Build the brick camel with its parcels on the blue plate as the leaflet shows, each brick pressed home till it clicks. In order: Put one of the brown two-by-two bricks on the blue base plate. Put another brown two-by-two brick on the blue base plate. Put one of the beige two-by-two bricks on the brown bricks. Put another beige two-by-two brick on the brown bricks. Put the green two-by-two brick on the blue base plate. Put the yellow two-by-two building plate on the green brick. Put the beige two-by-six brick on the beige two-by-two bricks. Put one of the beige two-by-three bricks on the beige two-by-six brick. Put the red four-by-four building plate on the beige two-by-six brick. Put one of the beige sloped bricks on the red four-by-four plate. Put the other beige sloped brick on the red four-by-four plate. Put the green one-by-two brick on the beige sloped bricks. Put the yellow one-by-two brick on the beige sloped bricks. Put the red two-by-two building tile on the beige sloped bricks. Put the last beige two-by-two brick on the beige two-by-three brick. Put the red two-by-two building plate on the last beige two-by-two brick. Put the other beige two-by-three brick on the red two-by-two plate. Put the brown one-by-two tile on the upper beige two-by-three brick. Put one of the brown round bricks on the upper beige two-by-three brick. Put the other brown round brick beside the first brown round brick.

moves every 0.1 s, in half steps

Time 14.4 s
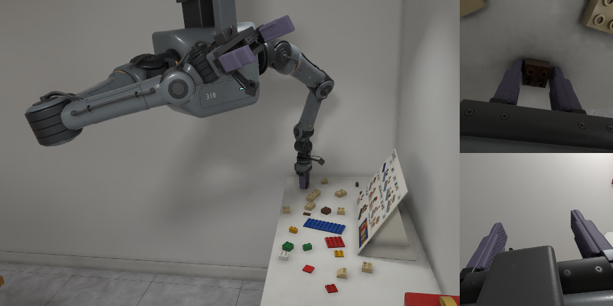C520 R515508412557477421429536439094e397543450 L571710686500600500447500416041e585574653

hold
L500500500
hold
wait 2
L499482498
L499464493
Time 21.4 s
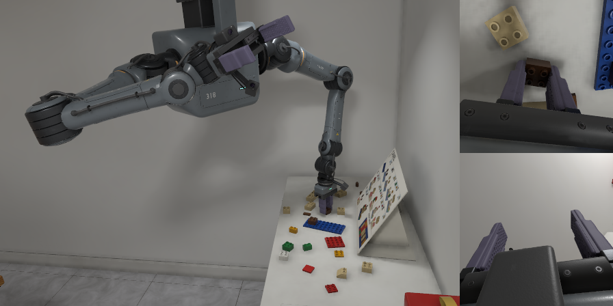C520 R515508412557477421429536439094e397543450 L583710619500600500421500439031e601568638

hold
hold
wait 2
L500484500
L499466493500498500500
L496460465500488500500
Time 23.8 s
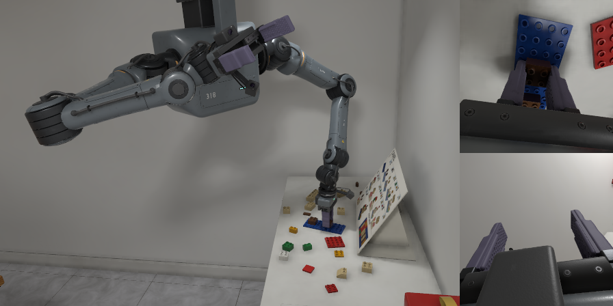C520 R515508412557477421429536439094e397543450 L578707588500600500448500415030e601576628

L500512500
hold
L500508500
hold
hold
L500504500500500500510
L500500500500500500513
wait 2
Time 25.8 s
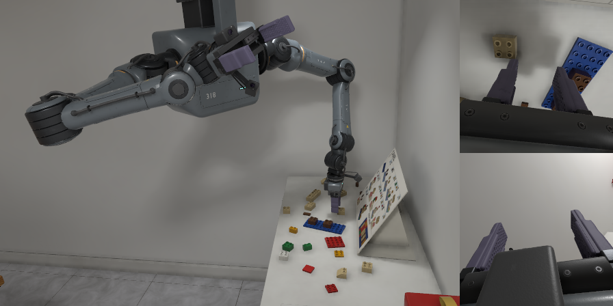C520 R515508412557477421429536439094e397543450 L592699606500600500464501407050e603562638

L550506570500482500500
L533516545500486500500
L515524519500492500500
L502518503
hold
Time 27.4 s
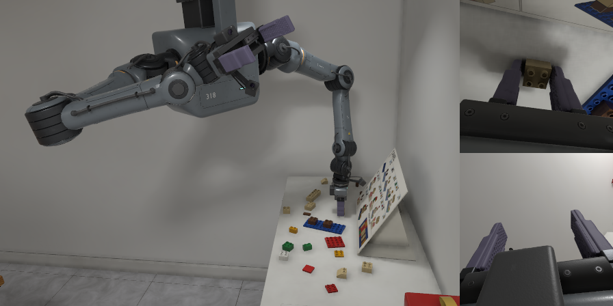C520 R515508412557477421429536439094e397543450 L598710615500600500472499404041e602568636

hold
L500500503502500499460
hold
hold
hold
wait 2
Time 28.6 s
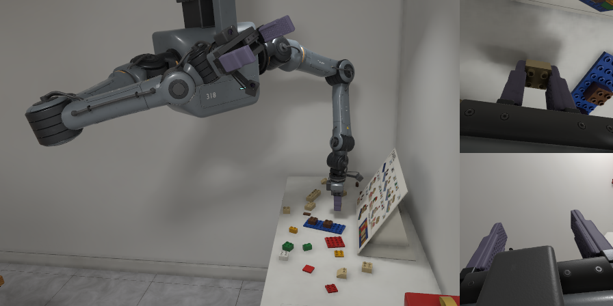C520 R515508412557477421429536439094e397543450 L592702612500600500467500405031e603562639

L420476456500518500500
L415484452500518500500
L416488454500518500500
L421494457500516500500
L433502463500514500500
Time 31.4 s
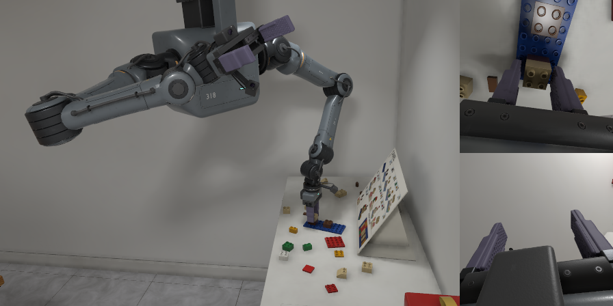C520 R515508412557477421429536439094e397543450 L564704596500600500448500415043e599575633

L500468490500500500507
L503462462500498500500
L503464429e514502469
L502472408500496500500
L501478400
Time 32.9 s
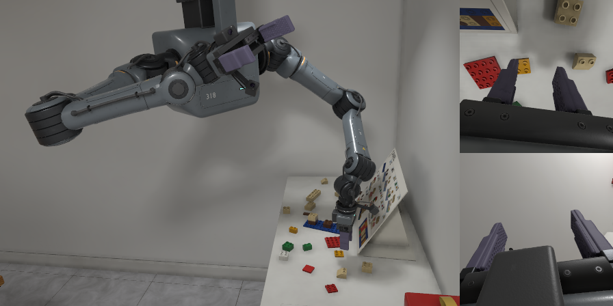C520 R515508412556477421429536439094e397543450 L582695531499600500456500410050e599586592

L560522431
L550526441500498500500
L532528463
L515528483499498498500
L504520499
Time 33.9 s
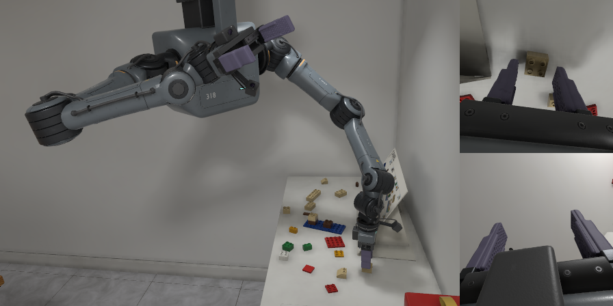C520 R515508412557477421429536439094e397543450 L594704518500600500459500409050e593589577

L502534499500498500500
L502528499
L503516500
L501506502
hold
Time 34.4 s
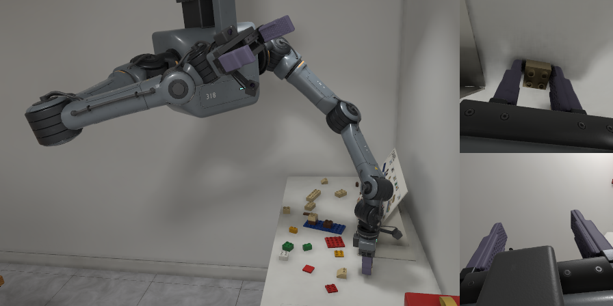C520 R515508412557477421429536439094e397543450 L594710517500600500460500408041e589591574

L500500500500500500460
hold
hold
hold
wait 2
L498482501
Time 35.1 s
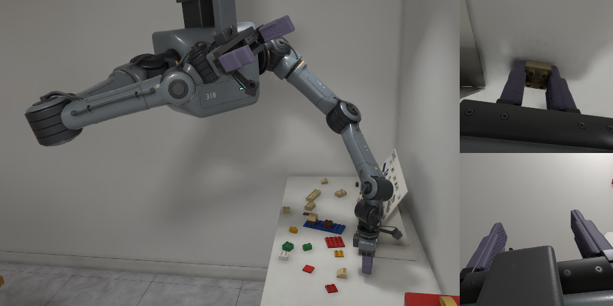C520 R515508412557477421429536439094e397543450 L594710517500600500460500408031e589591574

L494464505
L475452520500502500500
L451450538500504500500
L436462558500504500500e529486564
L434476572501504502500
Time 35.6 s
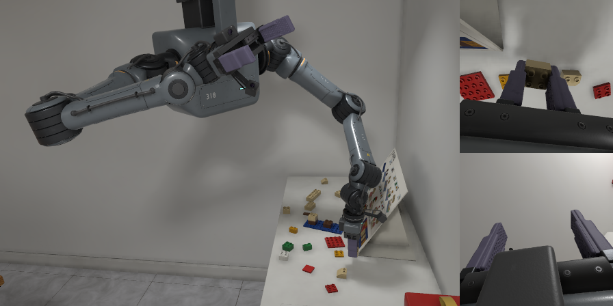C520 R515508412557477421429536439094e397543450 L583698527501600499457500410031e597588587

L447484585501506502500
L464490597500506500500
L481494603500504500500
L493498605501504502500
L500500604498506501500
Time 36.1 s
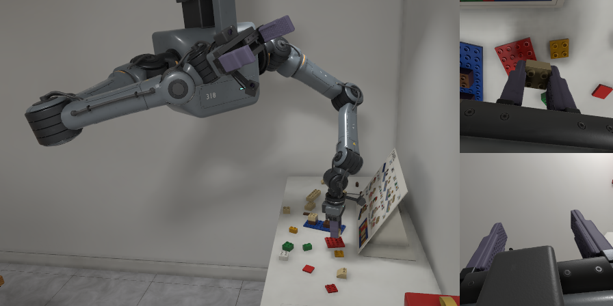C520 R515508412557477421429536439094e397543450 L577696555500600500453500412031e602582608

L503500604498506501500
L504502606500504500500
L503502602500504500500
L502506597500504500500
L504512586500504500500
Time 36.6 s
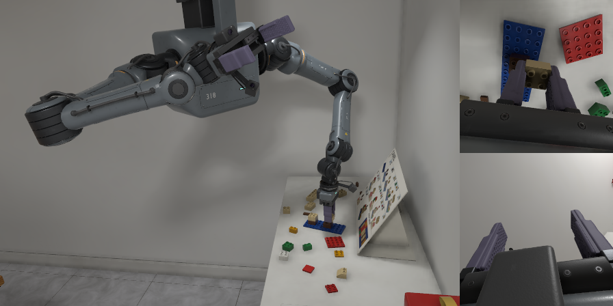C520 R515508412557477421429536439094e397543450 L578697583500600500449500414031e603572628

L502522554500504500500
L500526523
L499518506
hold
hold
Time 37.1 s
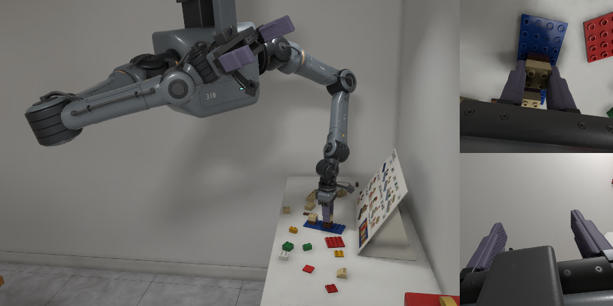C520 R515508412557477421429536439094e397543450 L578701588500600499448500415031e602572631

hold
hold
hold
L500504500
L499510498
L499512498
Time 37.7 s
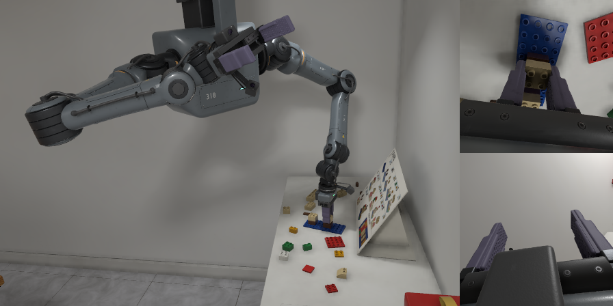C520 R515508412557477421429536439094e397543450 L578703588500600499448500415031e602573631

L500510500
L501510502
L501514502
L501516502
hold
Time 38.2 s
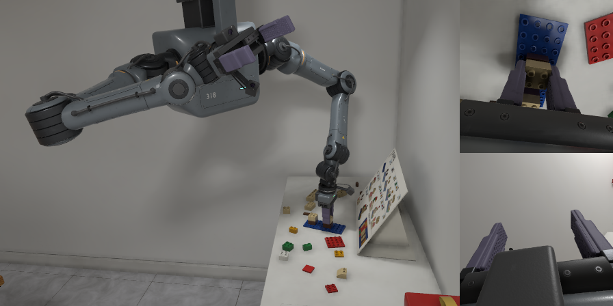C520 R515509412557477421429536439094e397543450 L578703588500600500448500415031e602573630

hold
L501506502
L501496502
L501494502
L503498500
L502504499
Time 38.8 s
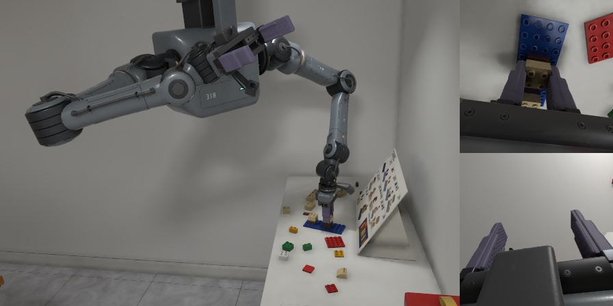C520 R515508412557477421429536439094e397543450 L578703588500600499448500415031e602573631

L499508498
L500510500
L500512500
L500512500
hold
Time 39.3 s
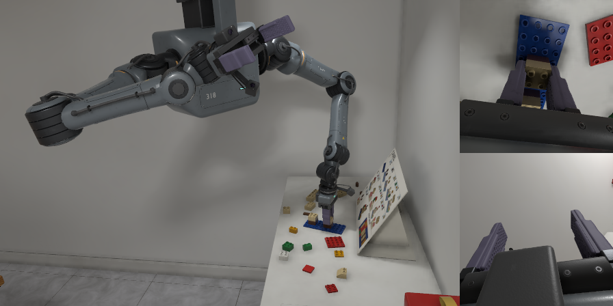C520 R515508412557477421429536439094e397543450 L578704588500600499448499415031e601574630

hold
L500504500500500500510
L500500500500500500512
hold
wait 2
L500496500
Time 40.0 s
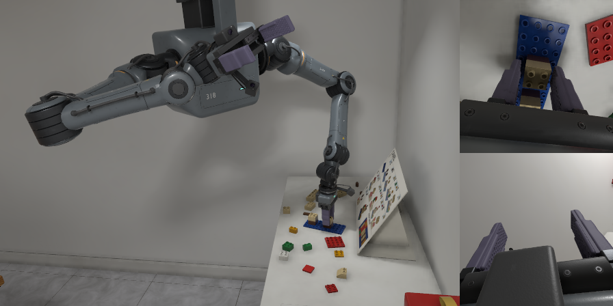C520 R515508412557477421429536439094e397543450 L578704588500600499448499415043e602574630

L499482498
L492466493500500500507
L467458477500504500500
L441458460500508500500
L423466446500510500500e500524464
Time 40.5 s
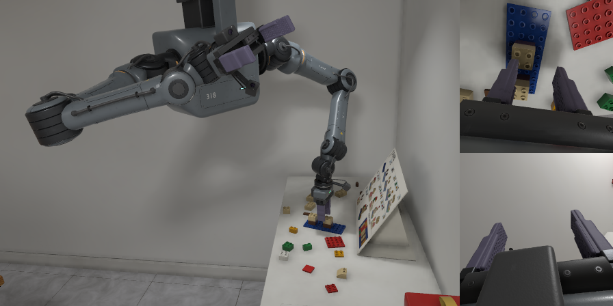C520 R515508412557477421429536439094e397543450 L571695583500600499445499416050e602572630

L416478441500510500500
L415490437500510500500
L412500439501510502500
L414512438501510502500
L415522439502510499500
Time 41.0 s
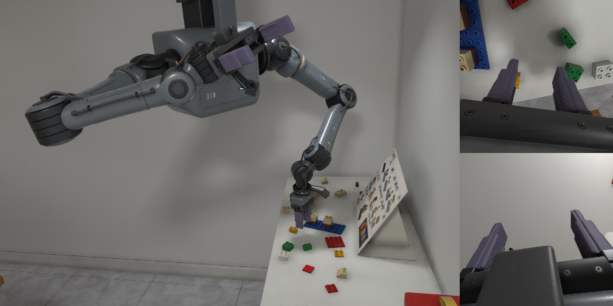C520 R515508412557477421429536439094e397543450 L547693567500600500438499422050e598586615

L420530446502510499500
L430534453500508500500
L458536472500506500500
L483532488
L498518497
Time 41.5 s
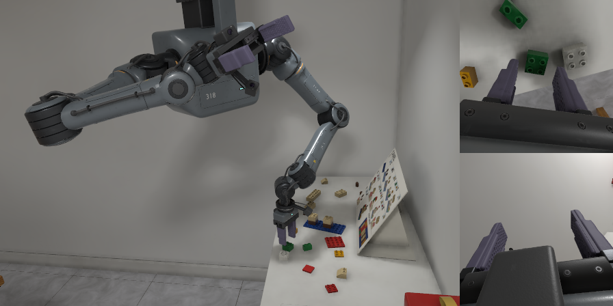C520 R515508412557477421429536439094e397543450 L532702556500600500432501426050e587599602

L500506500
hold
hold
L500512500
L502526499500502500491
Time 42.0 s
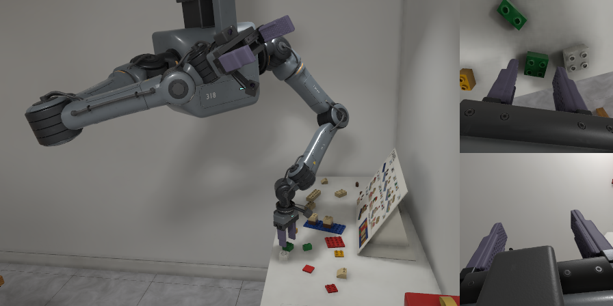C520 R515508412557477421429536439094e397543450 L532704556500600500432500426050e587599602

L500530500
L501526502
L501514502
hold
hold
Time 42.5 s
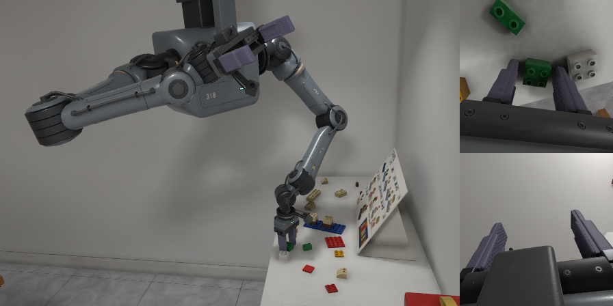C520 R515508412557477421429536439094e397543450 L532710557500600500432500427049e585600600

hold
L500500500500500500460
hold
hold
hold
hold
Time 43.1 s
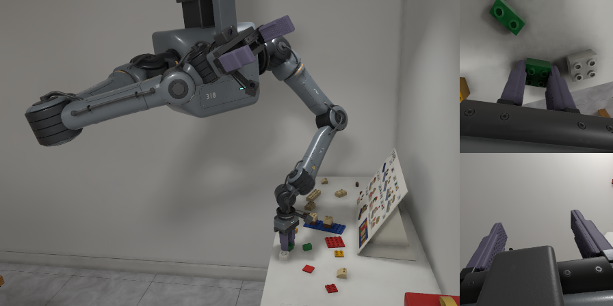C520 R515508412557477421429536439094e397543450 L532709556500600500432500427030e585600600

L501484502
L507468502
L530458512500496500500
L554456524500494500500
L574464536500492500500
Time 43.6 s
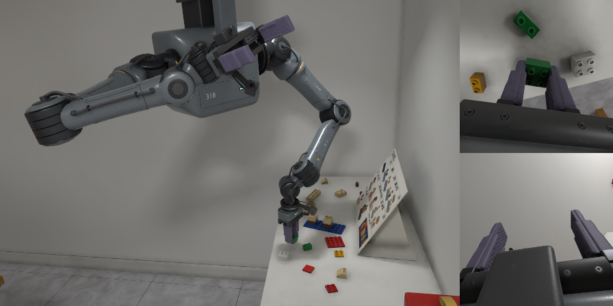C520 R515508412557477421429536439094e397543450 L539701559500600500434500425030e591595606

L585474541500490500500
L588480541500490500500
L589484540500492500500
L588484541500492500500
L588484541500490500500
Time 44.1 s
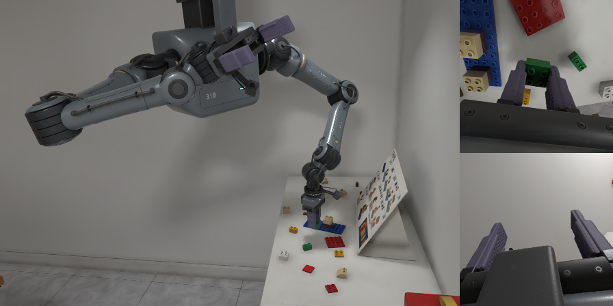C520 R515508412557477421429536439094e397543450 L563695570500600500441500420030e601580620

L589486542500492500500
L588488541500492500500
L582490537500492500500
L570498532500492500500
L543512520
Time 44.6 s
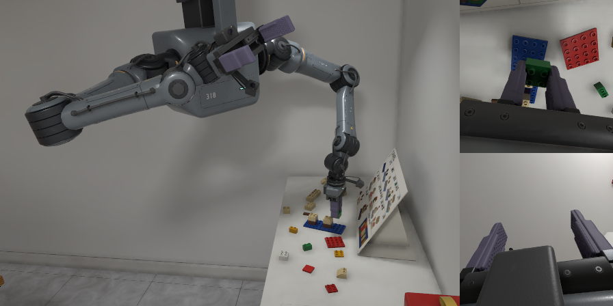C520 R515508412557477421429536439094e397543450 L586692581500600500447500415030e605567630

L517522509500498500500
L504518502
hold
L500500500
hold
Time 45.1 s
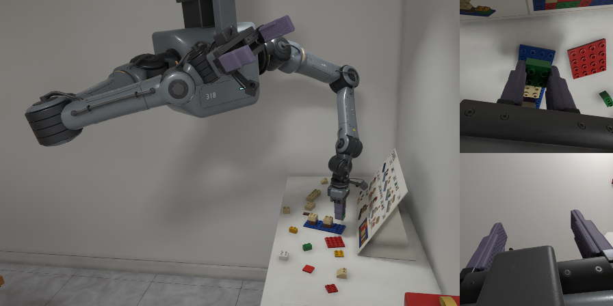C520 R515508412557477421429536439094e397543450 L588695582500600500448500415030e605568630

hold
hold
L500514500
L500526500e499514486
L497530500
L500528500
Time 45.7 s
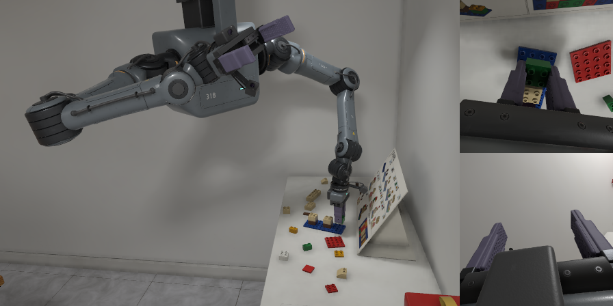C520 R515508412557477421429536439094e397543450 L588700582500600500448500415030e604571627

L500530500
L500528500
L500520500
L501512502
L500508500
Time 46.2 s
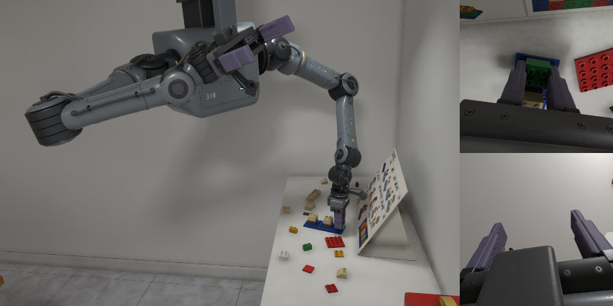C520 R515508412557477421429536439094e397543450 L588706582500600500448500415030e603575625

L500508500
L500510500
L500512500
L500512500
hold
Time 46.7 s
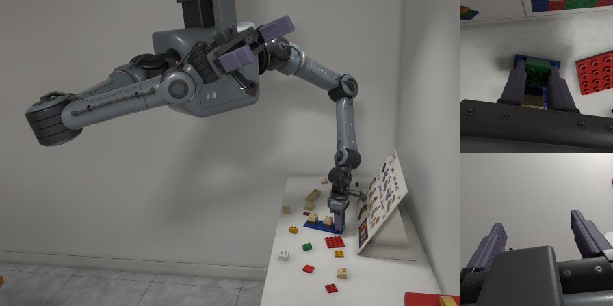C520 R515509412557477421429536439094e397543450 L588708582500600500448500415030e602576624

hold
L500504500500500500510
L500502500500500500513
L500500500
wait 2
L500498500
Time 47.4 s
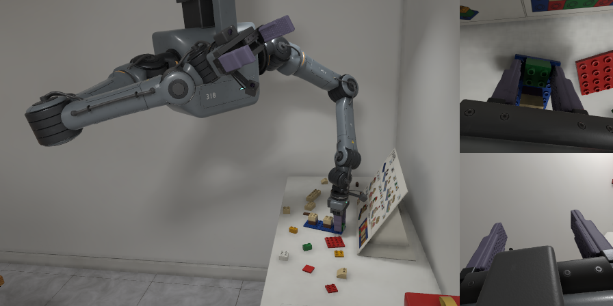C520 R515508412557477421429536439094e397543450 L588708582500600500448500415043e602576624

L500484497
L498468491500498500507
L492466463500490500500
L481470434500482500500
L474480411500476500500
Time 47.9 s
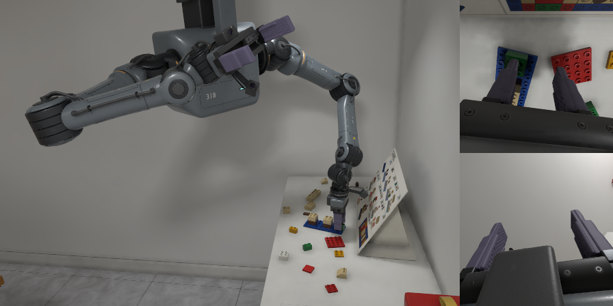C520 R515508412557477421429536439094e397543450 L585700571500600500456500410050e603575623

L475488406500474500500
L474494404500474500500
L474496404500474500500
L474500411500476500500
L478508423500480500500e482530435
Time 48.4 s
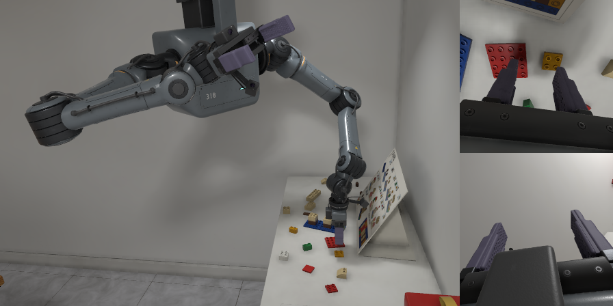C520 R515508412556477421429536439094e397543450 L578699546500600500479500402050e600586607

L489518453500486500500
L495524481500492500500
L499516498
L500506500
hold
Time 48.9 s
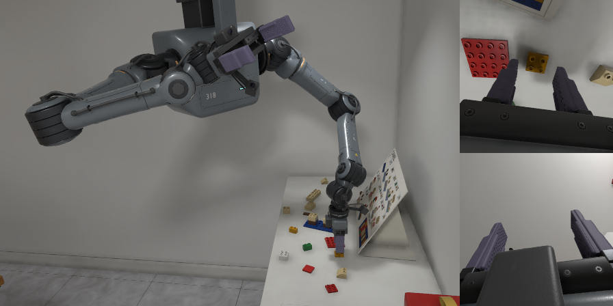C520 R515508412557477421429536439094e397543450 L577703541500600500485500401050e597589600

hold
L498516501
L500532500500502500491
L499536498
L500530500
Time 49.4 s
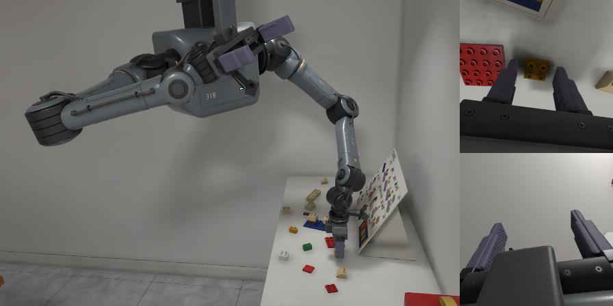C520 R515508412557477421429536439094e397543450 L577710541500600500484500401050e595592598

L500518500
hold
hold
L502500499500500500460
hold
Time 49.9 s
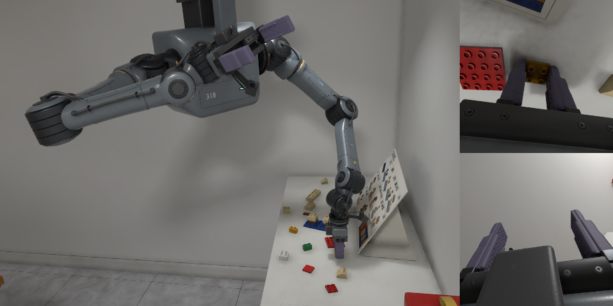C520 R515508412557477421429536439094e397543450 L577711542500600500484500401031e594593597

hold
hold
hold
hold
L500482503
L502464509500502500500
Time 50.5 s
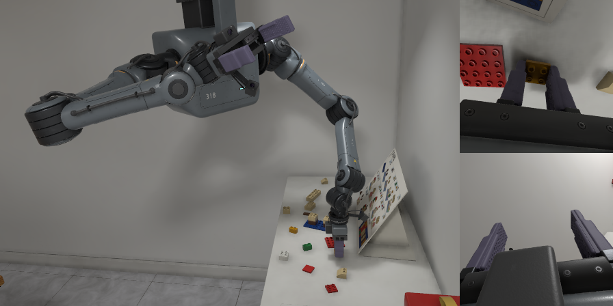C520 R515508412557477421429536439094e397543450 L577708542500600500483500401031e594592598

L513454533500510500500
L517454561500518500500
L522460584500522500500
L522468594501524502500
L524472596501526502500
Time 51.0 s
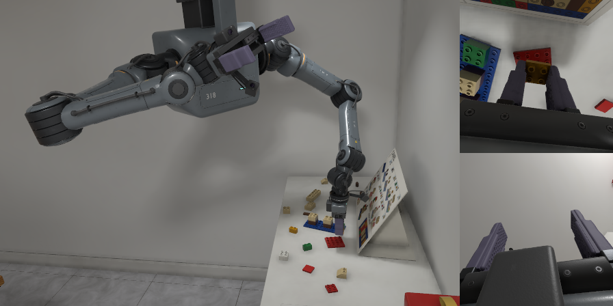C520 R515508412557477421429536439094e397543450 L582697561500600500465500406031e602580614

L526476596500526500500
L526484592500524500500
L521492582500520500500
L515508552500514500500
L506520524
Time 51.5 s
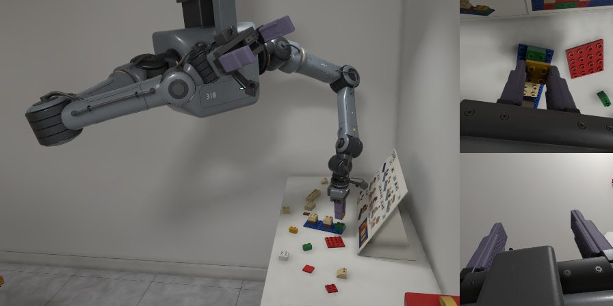C520 R515509412557477421429536439094e397543450 L588696581500600500449500414031e605568629

L501516504500502500500
L500506500
hold
hold
hold
L500510500
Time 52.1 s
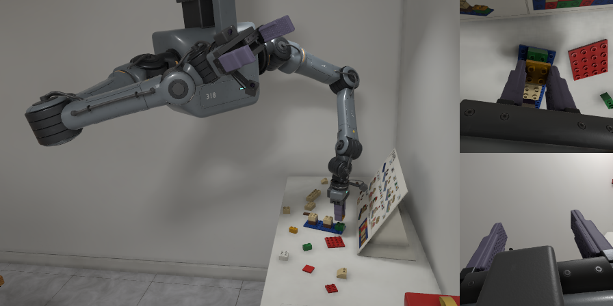C520 R515508412557477421429536439094e397543450 L588697582500600500448500414031e604569629

L500520500
L500524500500502500500
L500522500
L500516500
L500510500
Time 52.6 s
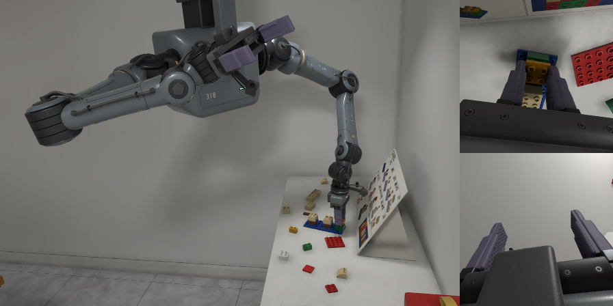C520 R515508412557477421429536439094e397543450 L588702582500600500447500415031e603573627

L500510500
L500510500
L498510501
L500512500
L500512500
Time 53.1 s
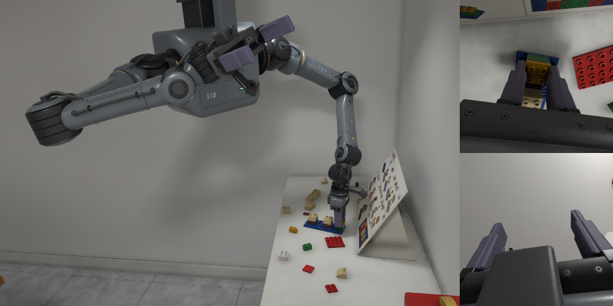C520 R515508412557477421429536439094e397543450 L588705582500600500447500415031e603574626

hold
hold
L500504500500500500510
L500500500500500500512
hold
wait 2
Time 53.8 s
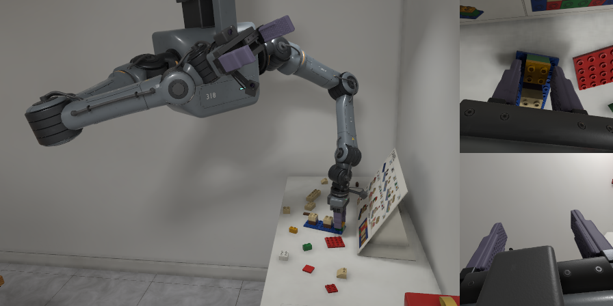C520 R515508412557477421429536439094e397543450 L588705582500600500447500415043e603575626

L500496500
L500482503
L500468510500496500507
L497462538500478500500
L488464570500460500500
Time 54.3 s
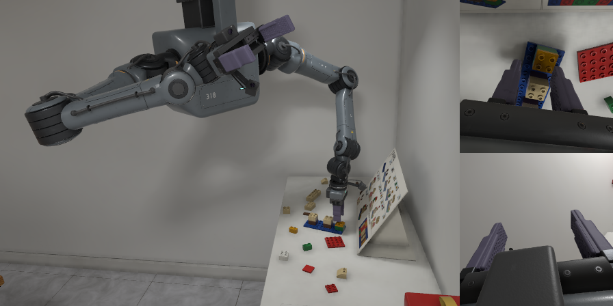C520 R515508412557477421429536439094e397543450 L588698587500600500458500409043e604569630

L484470591500450500500
L485478598500446500500
L483484599500444500500
L483490602500446500500
L484496603500446500500
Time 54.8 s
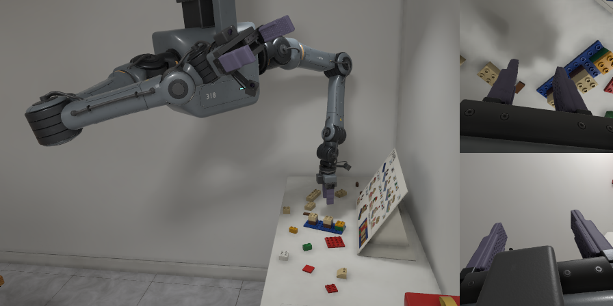C520 R515508412557477421429536439094e397543450 L583693615500600500508500400050e602556644

L484500603498446501500
L483506602498446501500
L483510602500446500500
L483516599500446500500
L485520598500446500500
